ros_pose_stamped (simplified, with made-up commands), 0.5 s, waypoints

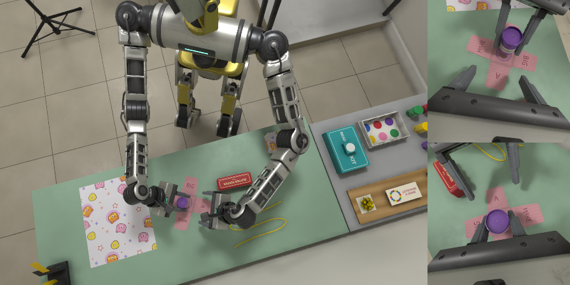R 574 57 45, 0 64 -77, 100 -1 0, 39. L 573 132 50, 7 -58 -81, -99 -12 0, 94. Base. Camera 524 159 940, -22 -6 -97, -24 97 0
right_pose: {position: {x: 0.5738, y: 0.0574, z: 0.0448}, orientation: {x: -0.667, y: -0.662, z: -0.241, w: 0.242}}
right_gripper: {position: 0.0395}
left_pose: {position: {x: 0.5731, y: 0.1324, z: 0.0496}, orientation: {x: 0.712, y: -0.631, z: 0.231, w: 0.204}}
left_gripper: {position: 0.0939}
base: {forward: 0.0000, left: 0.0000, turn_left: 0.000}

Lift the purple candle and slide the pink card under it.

right_pose: {position: {x: 0.5720, y: 0.0610, z: 0.0268}, orientation: {x: -0.666, y: -0.662, z: -0.241, w: 0.243}}
right_gripper: {position: 0.0334}
left_pose: {position: {x: 0.5728, y: 0.1469, z: 0.0526}, orientation: {x: 0.675, y: -0.673, z: 0.215, w: 0.214}}
base: {forward: 0.0000, left: -0.0001, turn_left: 0.000}
